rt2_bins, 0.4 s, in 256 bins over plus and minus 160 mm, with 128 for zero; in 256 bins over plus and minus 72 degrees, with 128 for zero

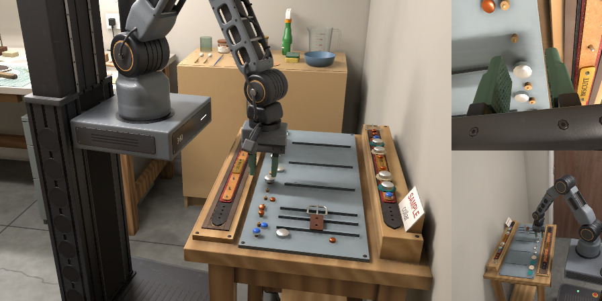R 426 -142 53, 0 0 -100, -99 -12 0, 38. Base. Camera 654 -1089 528, -29 87 -41, 95 32 -1

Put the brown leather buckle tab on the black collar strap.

0 180 84 127 128 128 128 152 128 128 128
